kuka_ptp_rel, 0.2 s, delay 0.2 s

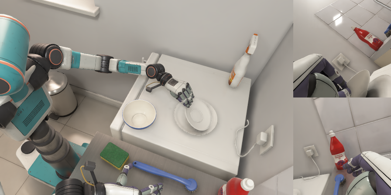R joints 50 38 -26 118 48 -64 79, 596 -79 1043, 25 81 -54, 97 -22 11, 93, tips 15 -10 122, 21 103 119, 4 105 123, -13 105 119, -28 101 98. L joints 22 44 -2 100 81 -28 -42, 644 314 927, 74 -22 -63, -53 39 -76, 0, tips 19 -42 120, 21 -53 120, 4 -47 122, -12 -44 118, -28 -50 106. Torso joints 314. Camera 664 -247 1715, -21 54 -81, 93 37 1

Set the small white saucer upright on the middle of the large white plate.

L: PTP_REL {A1 0.20, A2 0.59, A3 -0.68, A4 0.50, A5 -3.86, A6 -2.14, A7 4.31}
L: SET_ring({ring_x 0.5, ring_y -1.2, ring_z 1.0})
